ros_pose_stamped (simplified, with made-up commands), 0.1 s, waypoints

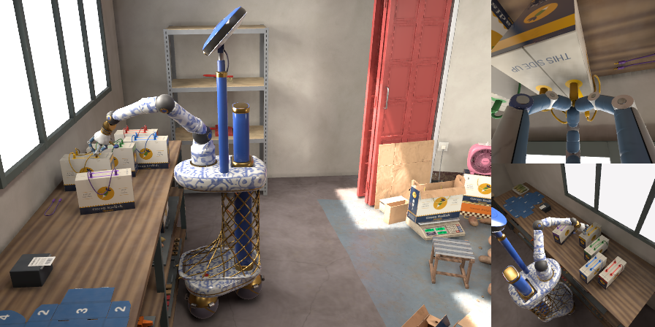R 662 52 216, 54 -13 -83, 61 74 29, 5, tips 0 -12 130, 9 7 131, -7 4 130. Base. Camera -75 2396 1039, -4 -93 -36, -100 5 -1
pose: {position: {x: 0.6623, y: 0.0515, z: 0.2156}, orientation: {x: 0.359, y: 0.886, z: 0.045, w: 0.289}}
gripper: {position: 0.0052}
thumb: {thumb_x: 0.0000, thumb_y: -0.0122, thumb_z: 0.1305}
index: {index_x: 0.0088, index_y: 0.0068, index_z: 0.1307}
middle: {middle_x: -0.0073, middle_y: 0.0042, middle_z: 0.1304}
base: {forward: 0.0000, left: 0.0000, turn_left: 0.000}

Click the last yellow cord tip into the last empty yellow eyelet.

pose: {position: {x: 0.6623, y: 0.0512, z: 0.2188}, orientation: {x: 0.363, y: 0.885, z: 0.042, w: 0.288}}
gripper: {position: 0.0345}
thumb: {thumb_x: 0.0000, thumb_y: -0.0250, thumb_z: 0.1333}
index: {index_x: 0.0230, index_y: 0.0124, index_z: 0.1321}
middle: {middle_x: -0.0207, middle_y: 0.0122, middle_z: 0.1328}
base: {forward: -0.0001, left: -0.0002, turn_left: 0.000}
